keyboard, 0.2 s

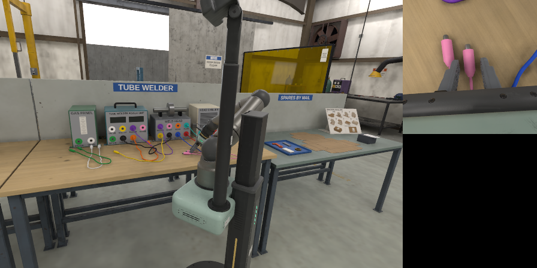R -38 511 1337, -57 82 1, 3 1 100, 33. Base. Camera 530, 1 28 96, 100 -5 0

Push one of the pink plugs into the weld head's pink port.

> x33
